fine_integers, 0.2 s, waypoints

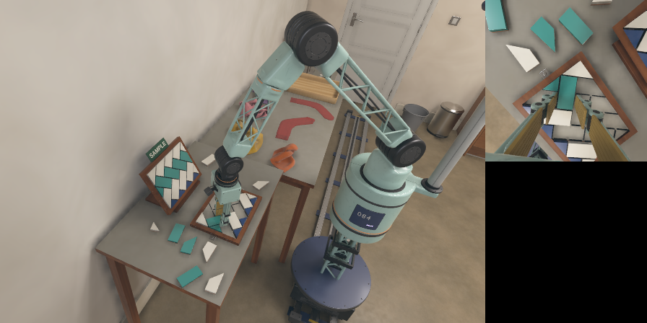R 425 -590 43, -5 -5 -100, -70 -71 7, 49. Base. Camera 1214 -274 1084, -73 -23 -65, -38 92 10
42510,-58979,4347,28482,-11708,-359,4855,0,0,0

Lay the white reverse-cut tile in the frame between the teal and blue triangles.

42556,-58960,5497,28508,-11647,-358,5624,-9,-3,0
